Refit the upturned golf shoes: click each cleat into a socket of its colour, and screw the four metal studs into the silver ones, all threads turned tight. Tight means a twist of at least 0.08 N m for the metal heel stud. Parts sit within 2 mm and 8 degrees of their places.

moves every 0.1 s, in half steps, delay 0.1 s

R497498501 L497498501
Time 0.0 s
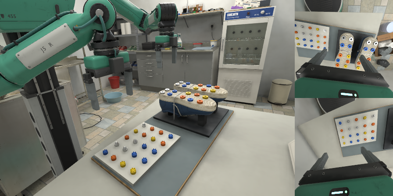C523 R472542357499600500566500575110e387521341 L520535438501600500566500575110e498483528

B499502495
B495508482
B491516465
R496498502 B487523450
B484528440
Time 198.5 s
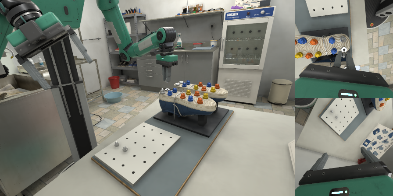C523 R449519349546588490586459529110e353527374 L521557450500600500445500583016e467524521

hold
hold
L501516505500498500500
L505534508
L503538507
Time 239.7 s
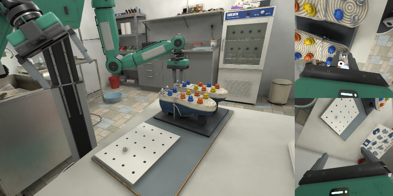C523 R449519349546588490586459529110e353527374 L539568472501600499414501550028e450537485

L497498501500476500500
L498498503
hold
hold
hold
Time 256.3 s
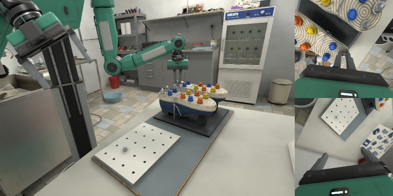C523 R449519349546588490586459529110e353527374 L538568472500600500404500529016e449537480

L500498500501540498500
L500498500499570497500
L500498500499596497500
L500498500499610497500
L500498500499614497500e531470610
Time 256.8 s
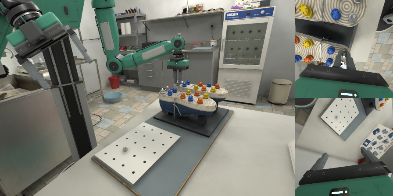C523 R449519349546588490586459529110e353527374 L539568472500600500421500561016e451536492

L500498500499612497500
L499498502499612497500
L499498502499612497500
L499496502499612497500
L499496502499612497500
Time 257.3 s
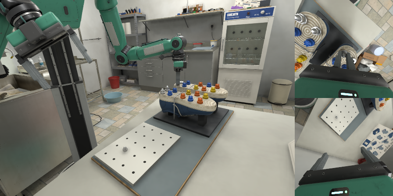C523 R449519349546588490586459529110e353526374 L539568472500600500524500597016e461526519

L499496502499614497500
L499496502499614497500
L499496502499614497500
L501496503499612497500
L501496503499612497500
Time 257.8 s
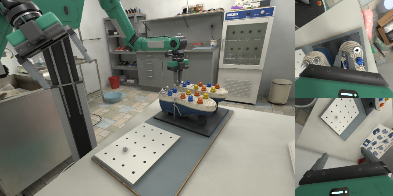C523 R449519349546588490586459529110e353526374 L539568471500600500596500528016e476510538

L501498503499612497500e561432535
L501498503499614497500
L501498503501604498500
L501498503501584498500
L501498503499570497500
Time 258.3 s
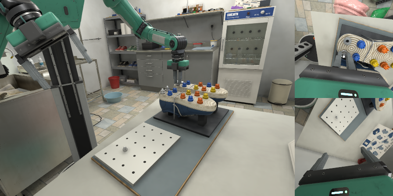C523 R449519349546588490586459529110e353527374 L539568471500600500574500433016e492491547

L501498503499564497500
L501498503501548498500e523474500
L501498503501526498500
hold
hold
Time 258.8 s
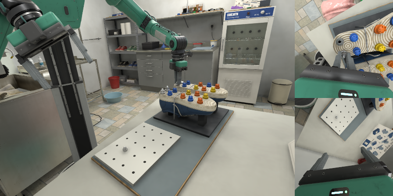C523 R450519349546588490586459529110e353527374 L539568471500600500538500407017e499483548

hold
L499498502500504500515
hold
hold
hold
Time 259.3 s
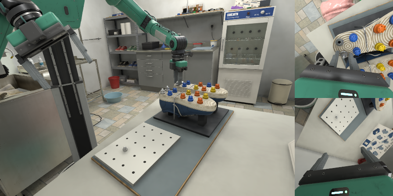C523 R449519349546588490586459529110e353527374 L539568471500600500535500406032e499482548

L496492500500494500500
L496482500500482500500
L493470496500472500500
L490460489500466500500
L477464472500464500500
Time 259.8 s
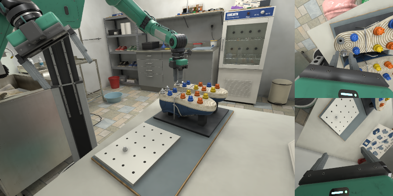C523 R449519349546588490586459529110e353527374 L539565470500600500546500411032e497483549

L460476450501462498500
L449488434501462498500e499552464
L443494425500462500500e496564453
L442498422500462500500e496566446
L442498422500462500500e493568439
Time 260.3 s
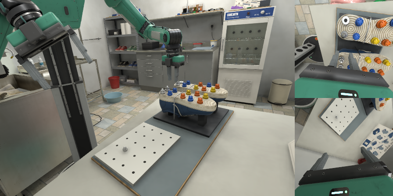C523 R449519349546588490586459529110e353527374 L529560456501600500574499432032e496494542

L442496422500462500500e487570433
L440498421499462502500e481572427
L440500421500462500500e476570424
L441502424500462500500e469566420
L441510424500462500500e461564418
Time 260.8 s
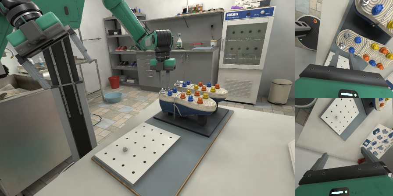C523 R449519349546588490586459529110e353527374 L514560435501600500593499463032e492512524

L444522426500462500500
L444532426500462500500
L447540430498462499500
L447544433497462501500
L449544434499462502500
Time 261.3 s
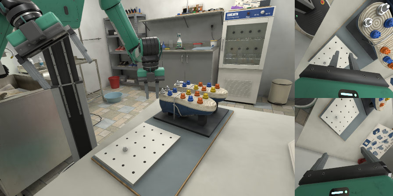C523 R449519349546588490586459529110e353526374 L501566417501600500600499494032e480527503

L449544434500462500500
L450544432498462499500
L450544432498462499500
L449546434500462500500
L449546434500462500500
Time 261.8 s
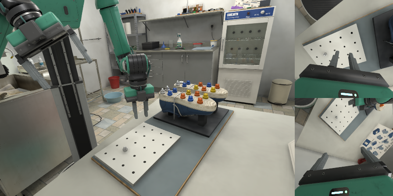C523 R449519349546588490586459529110e353526374 L486580396500600500594500533032e464535485

L449544434498462499500
L451540437498462499500
L458536446500462500500
L468528457500464500500
L479518473498468499500
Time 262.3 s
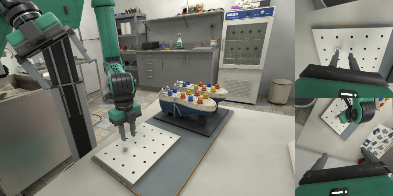C523 R449519349546588490586459529110e353526374 L474592379500600500576500564032e449537468

L488508488498478499500
L495502497
L499498502499498502500
L501498503
L501498503500500500500
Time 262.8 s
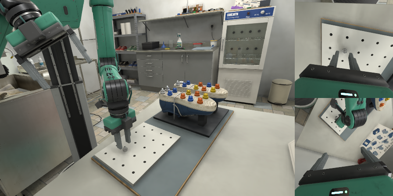C523 R449519349546588490586458529110e353526374 L471595375500600500565500576032e444536464

hold
L499500502
L501516503
L500530504501500498500
L500530504
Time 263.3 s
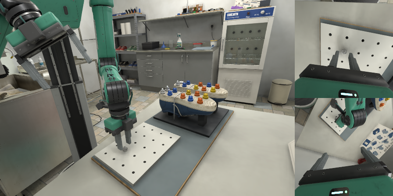C523 R449519349546588490586458529110e353526374 L471598376500600500565500576032e444536464

L499520502
L501510503
hold
hold
hold
L499498502500500500468
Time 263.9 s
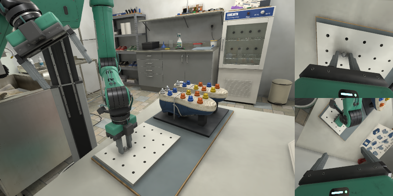C523 R449519349546588490586458529110e353526374 L471601376501600500565499576032e444536464

hold
hold
L499500502
L499492502500496500500
L499480502500490500500
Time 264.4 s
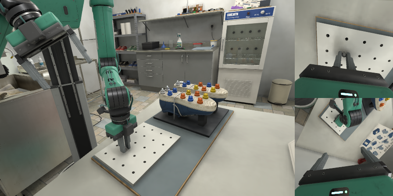C523 R449519349546588490586458529110e353526374 L471601376501600500565499576016e444536463

L503460507500484500500
L511436516500478500500
L523426535500474500500
L538430556499474502500
L551438574500474500500
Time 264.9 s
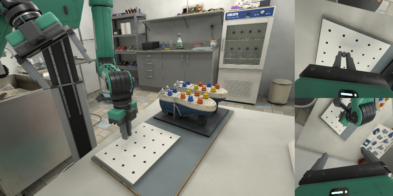C523 R449519349546588490586458529110e353526374 L475587381501600500549500587016e441536466

L557442579500474500500
L557446579500474500500
L557446579500474500500
L555446578500474500500
L555446578502474501500
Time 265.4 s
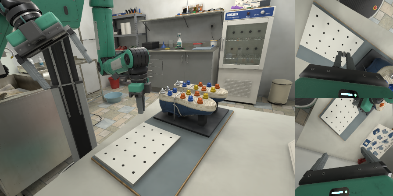C523 R449519349546588490586458529110e353526374 L490572402501600499526501596016e441537477

L555446578502474501500
L557448579501474498500
L559456583501474498500
L561466584500474500500
L562480587500476500500
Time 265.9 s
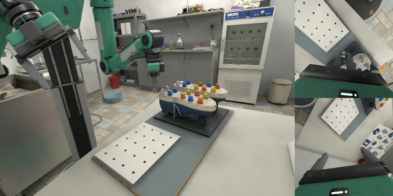C523 R449519349546588490586458529110e353526374 L506559424501600500502500600016e443537483

L564490591500474500500
L564496591500474500500
L563500588501474498500
L563500588501474498500
L564498591500474500500
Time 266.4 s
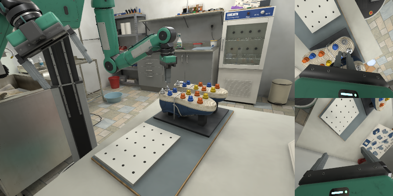C523 R449519349546588490586458529110e353526374 L521557445501600499481501598016e447536489

L564498591500474500500
L564500591502474501500
L561498584503474499500
L556498577501474498500
L544498562500476500500
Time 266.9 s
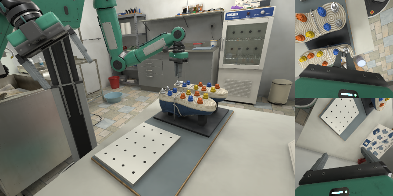C523 R450519349546588490586459529110e353526374 L540557471500600500455500589016e456535494

L526496542500480500500
L513496522501488498500
L502498508
hold
hold
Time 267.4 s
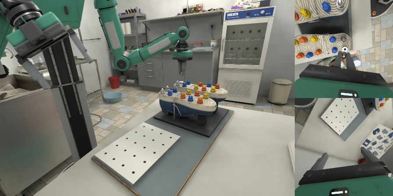C523 R449519349546588490586459529110e353526374 L546557479501600500444500583016e460534495

hold
L499518506500498500500
L498536511
L498540508
L496532502
L497522501
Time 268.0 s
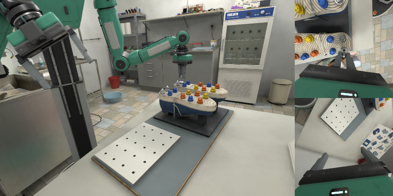C523 R449519349546588490586459529110e353526374 L546564481500600500444500583016e459534495

L497516501
L497508501
L499508502501504498500
L499508502501526498500
L499508502501554498500
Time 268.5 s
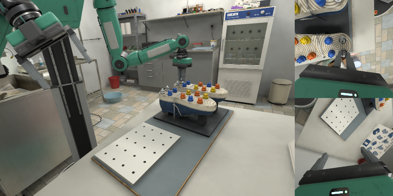C523 R449519349546588490586458529110e353526374 L546567481500600500445500583016e458534495

L499506502500582500500
L499506502500600500500
L499506502501608498500
L499506502499610497500
L498506503499612497500
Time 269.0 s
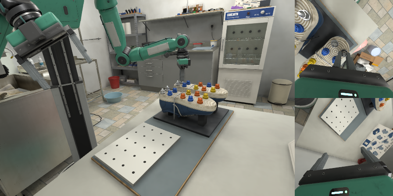C523 R449519349546588490586458529110e353526374 L546567480500600500516500599016e462528513

L498506503501610498500
L498506503501612498500
L498506503501610498500
L500506504501610498500
L500506504501612498500
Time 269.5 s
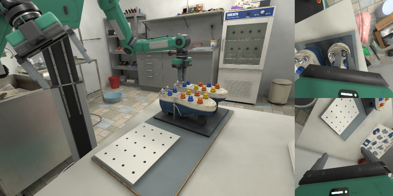C523 R449519349546588490586458529110e353526374 L546567479501600500593500538016e472514534

L500506504501612498500
L500506504501610498500
L501506505501610498500e550436533
L501504505499612497500
L501504505499610497500
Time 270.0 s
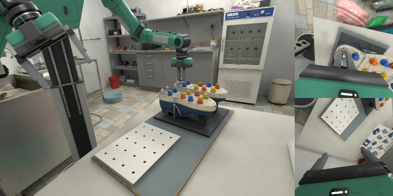C523 R449519349546588490586458529110e353527374 L546567479500600500580500440016e486496547

L502504504501612498500
L502504504501610498500e550438507
L502504504499608497500
L502504504499594497500
L503504502500572500500
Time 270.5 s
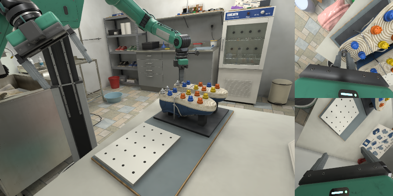C523 R449519349546588490586458529110e353526374 L545567479500600500492500400016e498478551

L503504502500540500500
L503504502499516497500
hold
hold
L502504501501500498512
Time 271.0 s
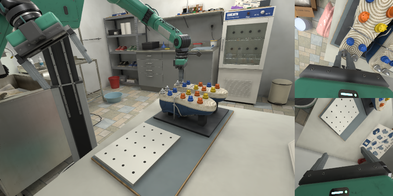C523 R449519349546588490586458529110e353526374 L545567479500600500459500409016e503472551

hold
hold
L497496501498500499500
L496496500498496499500
L496496500500474500500
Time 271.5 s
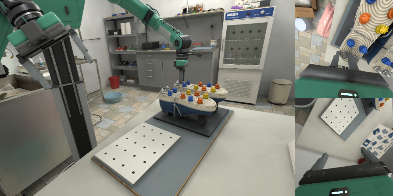C523 R450519349546588490586459529110e353526374 L546568479500600501459501409028e503473551

L497496501500448500500
L497496501500420500500e463550499
L497496501500404500500
L498496499500396500500
L497496501503394499500e456564485
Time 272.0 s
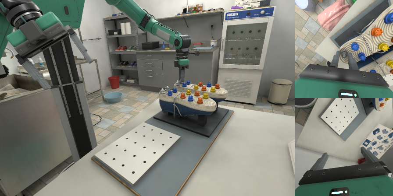C523 R450519349546588490586459529110e353526374 L546567479500600500514500401028e496482551

L497496501502392501500
L497498498500394500500
L498498499500396500500e455566470
L497498501502394501500
L499498502502394501500
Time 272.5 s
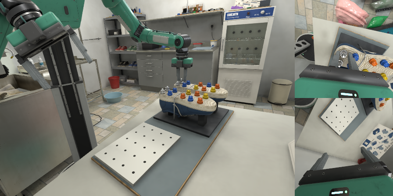C523 R449519349546588490586459529110e353526374 L546567479500600500590500457028e483499546

L499498502502394501500e455564451
L497500501502394501500
L497500501502394501500
L497498501501394498500
L497498501500394500500e459558428
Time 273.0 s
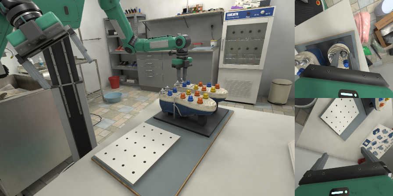C523 R449519349546588490586459529110e353526374 L546567480500600500585500552028e471515533

L497498501502394501500
L497498501502394501500
L497498501502392501500
L497498501500392500500
L497498501500394500500
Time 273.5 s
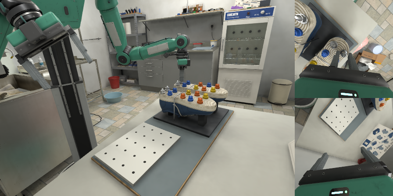C523 R449519349546588490586459529110e353527374 L546567480500600500503500600028e461529512

L497498501502396501500
L497498501501396503500
L499498502499394502500
L497498501500394500500
L497498501502396501500
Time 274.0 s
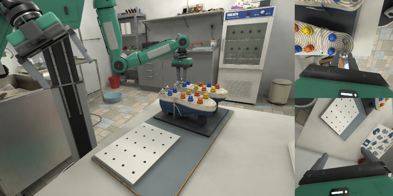C523 R449519349546588490586459529110e353527374 L546567481500600500418500557028e457536487

L497498501502412501500
L497498501502434501500
L499498502500462500500
hold
hold
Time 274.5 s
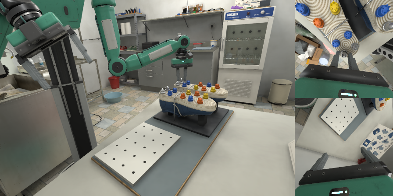C523 R449519349546588490586459529110e353527374 L545568481500600500400500490028e457536468

hold
hold
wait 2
L497498501500500500472
hold
hold
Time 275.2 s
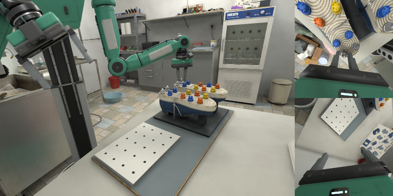C523 R449519349546588490586459529110e353527374 L545568481501600500401501490024e457536468

hold
L499498502500504500500
L499498502501526498500
L499498502501554498500
L499498502499580497500
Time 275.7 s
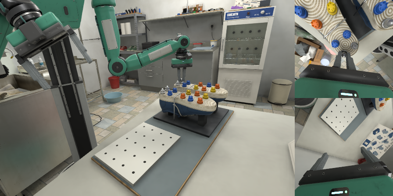C523 R449519349546588490586459529110e353527374 L545568481500600500400500503016e457537470

L499498502499598497500e501496594
L499496502499606497500
L499496502499608497500
L499496502500608496500
L499496502500608496500
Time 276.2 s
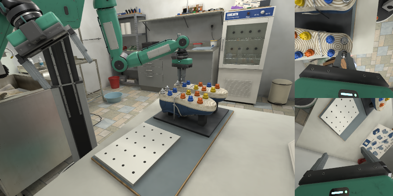C523 R449519349546588490586459529110e353527374 L546568480500600500441500581016e457535493

L499496502499608497500
L499496502499608497500
L499496502499608497500
L499496502499608497500
L499496502499608497500
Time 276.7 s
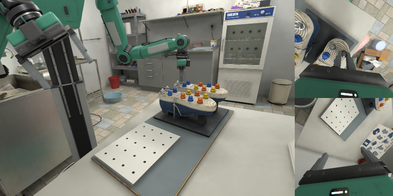C523 R449519349546588490586459529110e353527374 L546568480500600500535500594016e463527517

L499496502499608497500
L499496502499608497500
L499496502499606497500
L499496502499606497500
L499496502498606499500
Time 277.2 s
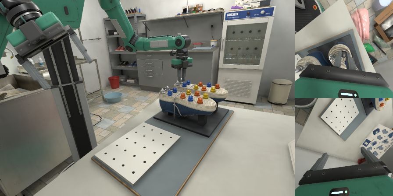C523 R449519349546588490586459529110e353527374 L546568480500600500598500521016e473512537

L499496502498606499500
L499496502499608497500e549438535
L499496502499608497500
L499496502499606497500
L499496502499606497500
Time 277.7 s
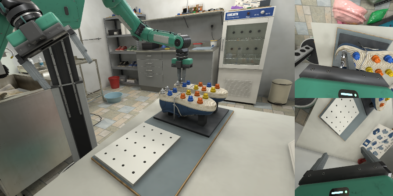C523 R449519349546588490586459529110e353527374 L546568479500600500571500430016e486495548

L499496502499606497500
L499496502501608498500e548440506
L499496502501606498500
L499496502498588499500
L499496502498568499500
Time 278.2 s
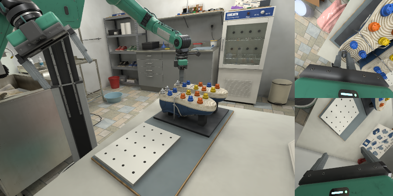C523 R449519349546588490586459529110e353527374 L546568479500600500482500402016e499478551

L499496502498538499500
L499496502500514500500
hold
hold
L499496502501500498512
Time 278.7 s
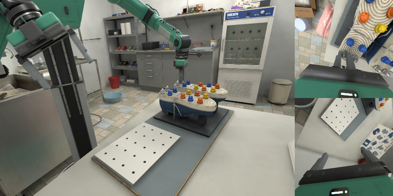C523 R449519349546588490586459529110e353527374 L546568479500600500459500409016e503472551

hold
hold
hold
L497498501500484500500
L497498501500460500500
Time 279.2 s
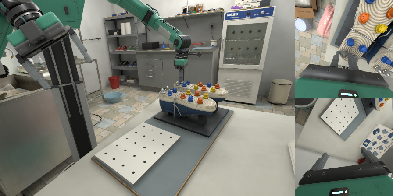C523 R449519349546588490586459529110e353527374 L546567479500600501460501408028e503472551

L497498501500434500500
L497498501500410500500e461554499
L497498501500396500500
L497498501500394500500
L498498499500394500500e451564484
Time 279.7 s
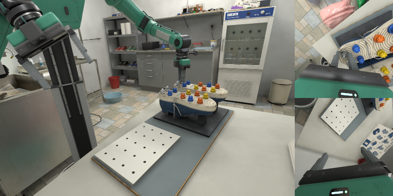C523 R449519349546588490586459529110e353527374 L546567479500600500533500406028e495483551

L498498499500394500500
L497498501502394501500e453566474
L497498501502394501500
L497498501502394501500
L497498501502394501500e453566457
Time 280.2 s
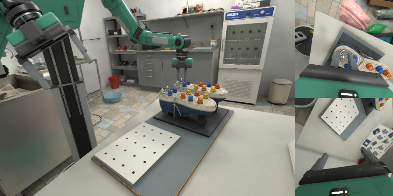C523 R449519349546588490586459529110e353527374 L546567479500600500597500475028e482500545

L497498501502394501500
L497498501502394501500
L497498501502394501500e456560438
L497498501500394500500
L497498501500394500500
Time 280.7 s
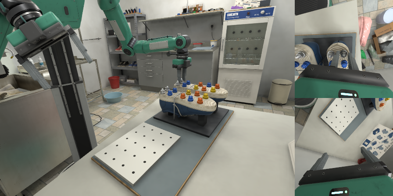C523 R449519349546588490586459529110e353527374 L546567480500600500574500568028e470517531

L499498502502394501500
L499498502502394501500
L497498501502394501500
L497498501502394501500
L497498501502396501500
